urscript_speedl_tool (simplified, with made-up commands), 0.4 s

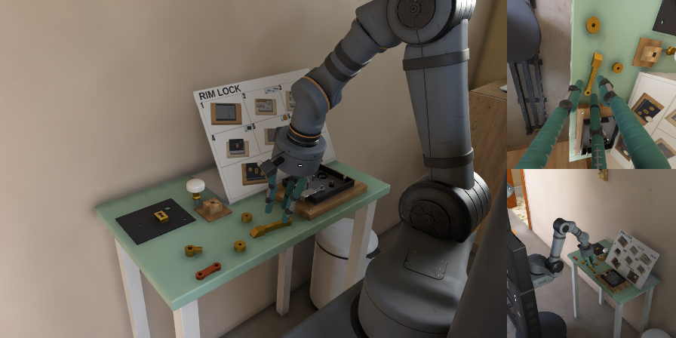R 66 496 745, -17 97 18, -98 -17 1, 35. Base. Camera 558, 1 47 88, 100 -1 0

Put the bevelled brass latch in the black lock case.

speedl(in_tool([-0.014, 0.016, 0.053, 0.35, 0.36, -0.02]), a=5)
rq_move(186)
set_base([0.000, 0.000, 0.000])
